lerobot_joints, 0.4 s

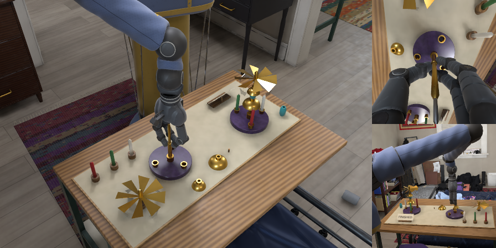R joints 108 33 -127 97 -62 12 -56, 794 -223 915, -1 -1 -100, -88 -48 1, 0, tips 0 -13 175, 15 13 179, -15 -2 173. Torso joints 723. Base. Camera 1609 -455 1800, -68 24 -69, 33 95 0
{"j1.pos": 107.9, "j2.pos": 32.7, "j3.pos": -127.1, "j4.pos": 97.1, "j5.pos": -61.6, "j6.pos": 12.1, "j7.pos": -56.4, "grip.pos": 0, "thumb_x.pos": 0.0, "thumb_y.pos": -13.5, "thumb_z.pos": 175.3, "index_x.pos": 15.2, "index_y.pos": 13.0, "index_z.pos": 178.7, "middle_x.pos": -15.2, "middle_y.pos": -1.8, "middle_z.pos": 173.2, "t1.pos": 722.6, "forward.pos": 0.0, "left.pos": 0.0, "turn_left.pos": 0.0}

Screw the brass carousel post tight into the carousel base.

{"j1.pos": 104.1, "j2.pos": 34.2, "j3.pos": -120.9, "j4.pos": 95.3, "j5.pos": -66.4, "j6.pos": 9.8, "j7.pos": -12.1, "grip.pos": 0, "thumb_x.pos": 0.0, "thumb_y.pos": 4.2, "thumb_z.pos": 166.3, "index_x.pos": 15.2, "index_y.pos": -9.9, "index_z.pos": 168.7, "middle_x.pos": -15.2, "middle_y.pos": -7.1, "middle_z.pos": 170.6, "t1.pos": 723.1, "forward.pos": 0.0, "left.pos": 0.0, "turn_left.pos": 0.0}
